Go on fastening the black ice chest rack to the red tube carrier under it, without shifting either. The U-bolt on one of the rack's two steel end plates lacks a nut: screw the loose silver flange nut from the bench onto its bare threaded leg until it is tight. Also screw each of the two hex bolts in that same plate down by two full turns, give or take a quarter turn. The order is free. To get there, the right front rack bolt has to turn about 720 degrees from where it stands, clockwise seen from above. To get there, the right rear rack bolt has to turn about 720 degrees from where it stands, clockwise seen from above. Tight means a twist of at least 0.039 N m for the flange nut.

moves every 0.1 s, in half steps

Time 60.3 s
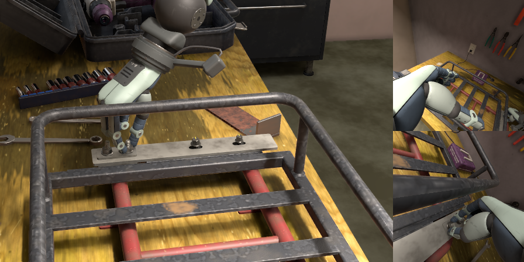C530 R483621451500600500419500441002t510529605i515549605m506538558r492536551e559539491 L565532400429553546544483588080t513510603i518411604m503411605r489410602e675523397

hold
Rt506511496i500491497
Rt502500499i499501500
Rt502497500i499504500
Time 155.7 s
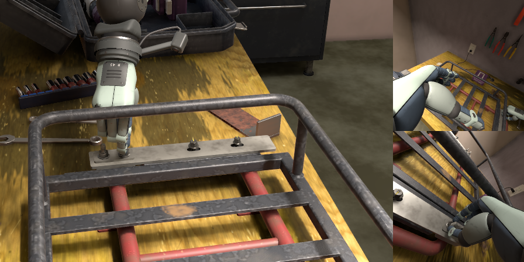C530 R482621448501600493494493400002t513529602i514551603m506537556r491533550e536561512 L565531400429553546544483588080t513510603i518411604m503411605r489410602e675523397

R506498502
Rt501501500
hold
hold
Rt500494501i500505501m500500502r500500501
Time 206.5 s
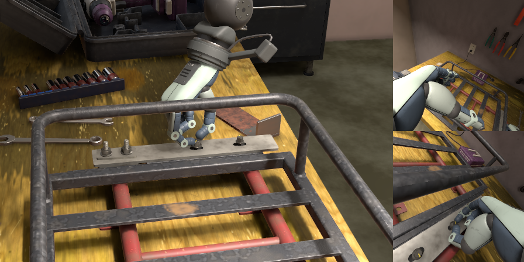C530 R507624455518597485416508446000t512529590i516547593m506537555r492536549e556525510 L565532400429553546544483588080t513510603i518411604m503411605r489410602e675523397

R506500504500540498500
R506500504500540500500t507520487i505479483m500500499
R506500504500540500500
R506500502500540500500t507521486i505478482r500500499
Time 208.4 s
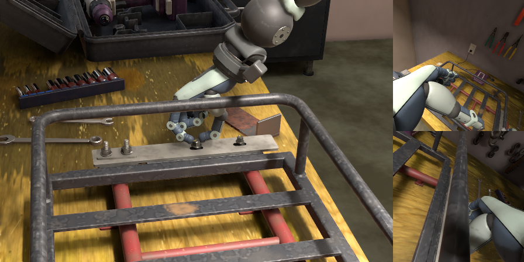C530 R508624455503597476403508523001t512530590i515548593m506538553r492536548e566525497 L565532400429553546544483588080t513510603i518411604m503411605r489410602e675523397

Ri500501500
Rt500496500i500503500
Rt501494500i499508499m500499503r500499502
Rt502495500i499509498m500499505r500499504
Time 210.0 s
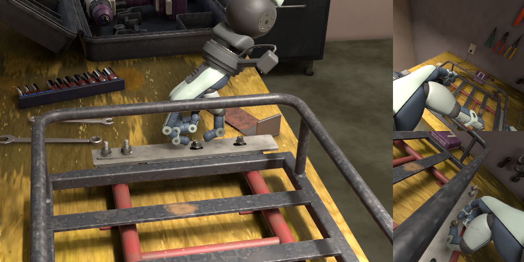C530 R508624455514597480404508475010t514523590i515556591m506537562r492534555e560523506 L565531400429553546544483588080t513510603i518411604m503411605r489410602e675523397

R498498500500424500500
R498498500500424500500
R500500502498424500500
R500500502498426500500
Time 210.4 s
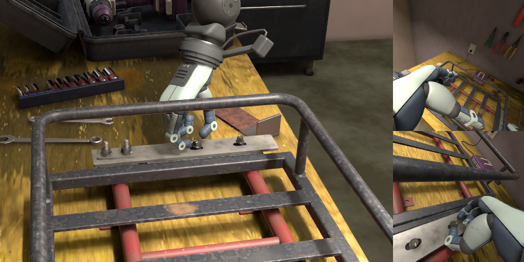C530 R508624455522597491433508426010t514523590i515556591m506537562r492534555e551528513 L565532400429553546544483588080t513510603i518411604m503411605r489410602e675523397

R500500502500432500500
R502498500500442500500
R502498500500456500500
R502498500500470500500
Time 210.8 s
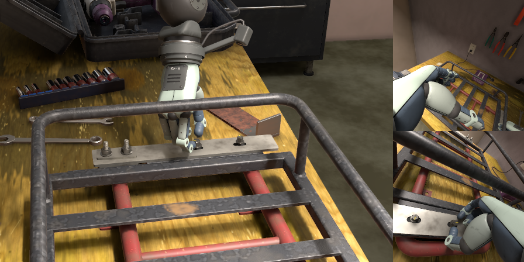C530 R507624455524597502471509405010t514523590i515556591m506537562r492534555e545535515 L565532400429553546544483588080t513510603i518411604m503411605r489410602e675523397

R502498502500486500500
hold
hold
hold
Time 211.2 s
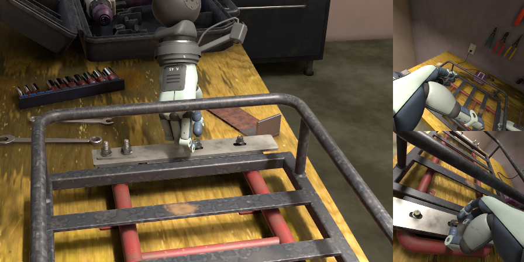C530 R508624456524597503477509403010t514523590i515556591m506537562r492534555e544536515 L565531400429553546544483588080t513510603i518411604m503411605r489410602e675523397

R502500500498502500500t501501500i500499500
R502500500498506500500t501504500i500496500
hold
Ri500496500
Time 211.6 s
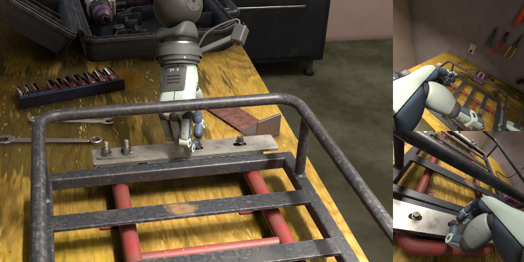C530 R508624455524597502475508404006t515527590i515552591m506537562r492534555e545536515 L565531400429553546544483588080t513510603i518411604m503411605r489410602e675523397

Rt500502500i501496500
Ri501496500
Rt500502500i501496500
Rt500503500i499500500
Ri499501500
Rt500503498i500496498
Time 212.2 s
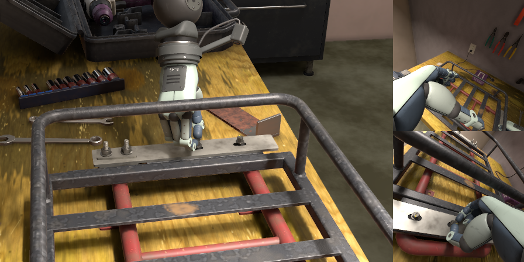C530 R508624455524597502475508404001t515530590i515550592m506537562r492534555e545536515 L565531400429553546544483588080t513510603i518411604m503411605r489410602e675523397

Ri501495498m500499499r500500499
Rm500499498
Rt500503499i501494498r500501498
Rt500504498m500500498
Rt500505498i501494497
Rt500506497i501493496m500500498r500500499
Rt500507497i501492496
Rt501508497i502492496r500500499
Rt501508496i502491495
hold
Rt500509495i501489494m500501499r500500499
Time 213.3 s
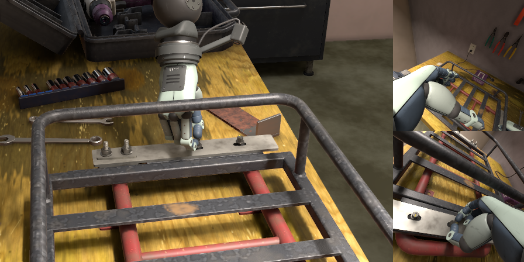C530 R507624455524597502475508404000t515529590i516548592m506536559r492534552e545536515 L565532400429553546544483588080t513510603i518411604m503411605r489410602e675523397

hold
Rt501511494i503488493
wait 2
R502500504500516500500t501513493i503487492m500500499r500500499
R502500504500532500500
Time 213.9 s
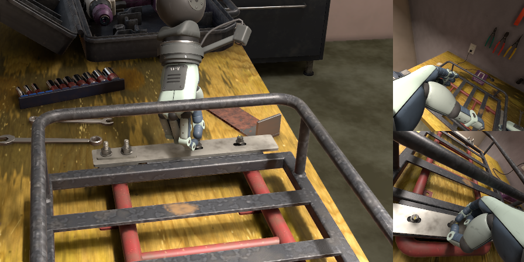C530 R508624455524597500467508406001t514530590i515548592m506537557r492534551e545535515 L565531400429553546544483588080t513510603i518411604m503411605r489410602e675523397

R504498504500538500500t502514492i503486491
R502498504500538500500
R502498504500536500500t503514492i503484490
R504498502500534500500
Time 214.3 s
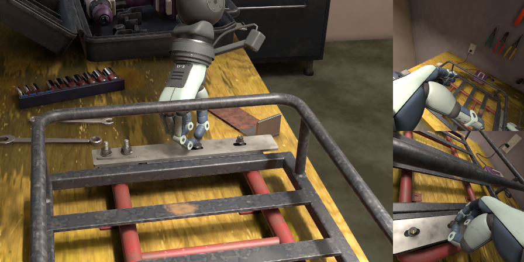C530 R508624455523597493442508419000t513530590i516548592m506537557r492534550e549530515 L565532400429553546544483588080t513510603i518411604m503411605r489410602e675523397

R504498502500536500500t504515491i503484489m500500499r500501499
R504500504500538500500
R504500504500538500500t505517490i503483488
R502500504500538500500
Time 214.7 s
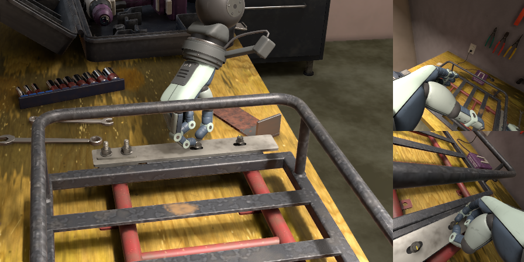C530 R508624455520597487422508438000t511530590i516548593m506537556r492535549e553526512 L565532400429553546544483588080t513510603i518411604m503411605r489410602e675523397

R502500504500538500500t507518489i504482486m500500499
R502500504500538500500
R502500504500540500500t508519488i504481485r500500499
R502500504500540500500
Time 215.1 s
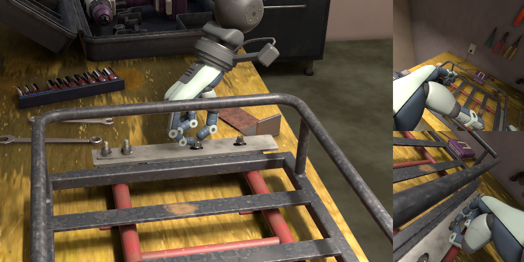C530 R508624455516597482409508460000t511530590i516548593m506537555r492535549e557524509 L565532400429553546544483588080t513510603i518411604m503411605r489410602e675523397

R502500504500538500500t508520487i504480484e522500468
R504500504500538498500t508520486i504480483m500500499
R504500504500540498500t509521486i505479483
R504500504500540500500
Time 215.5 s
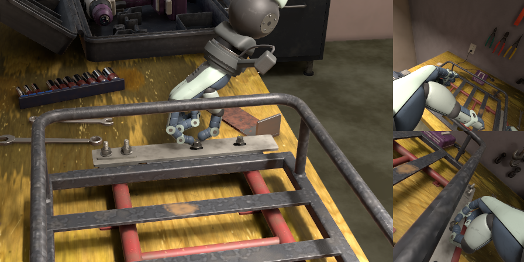C530 R508624455510597478401508492000t511530590i516548593m506537554r492535548e562523503 L565532400429553546544483588080t513510603i518411604m503411605r489410602e675523397

R504500502500538500500t509522484i505478481r500501499
R504500502500538500500
R504500502500534500500
R504500502500526498500t509523483i506478480m500501499
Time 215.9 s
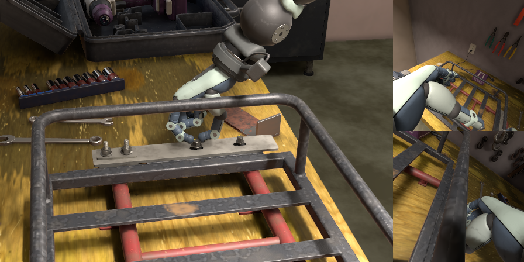C530 R508624455503597476402508518000t512530590i516548593m506537554r492536548e566525498 L565532400429553546544483588080t513510603i518411604m503411605r489410602e675523397

R502500502500514498500
Rt509524482i506477479
R502500502500502500500
hold
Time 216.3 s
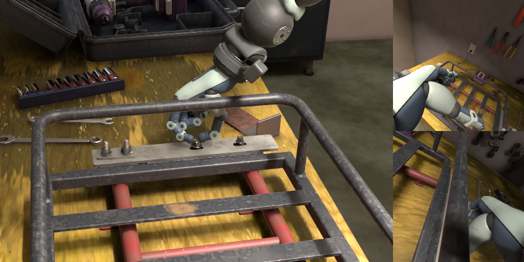C530 R508623455503597476403508523000t512530590i516548593m506538553r492536548e566525496 L565531400429553546544483588080t513510603i518411604m503411605r489410602e675523397

hold
Rt507519487i504481485
Rt502507497i501493496
Rt500499500i500501500
hold
Rt500498500i500501500
R502500502i500501500
Rt500496500i499503500
